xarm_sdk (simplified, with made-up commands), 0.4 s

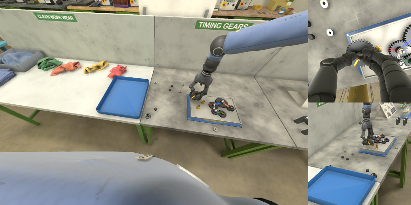R 726 -95 109, 0 1 -100, -15 -99 -1, 15, tips 0 -19 176, 15 17 178, -15 19 178. Base. Camera 126 21 707, 54 21 -81, 35 -93 0
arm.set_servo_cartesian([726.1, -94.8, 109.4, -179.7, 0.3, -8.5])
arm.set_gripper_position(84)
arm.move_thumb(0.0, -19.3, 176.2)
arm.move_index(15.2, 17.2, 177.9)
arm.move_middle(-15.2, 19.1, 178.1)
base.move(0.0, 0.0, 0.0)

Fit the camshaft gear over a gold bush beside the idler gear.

arm.set_servo_cartesian([718.5, -165.6, 114.1, -179.9, 0.7, -3.4])
arm.set_gripper_position(0)
arm.move_thumb(0.0, 11.0, 160.6)
arm.move_index(15.2, -5.4, 168.1)
arm.move_middle(-15.2, -6.4, 167.2)
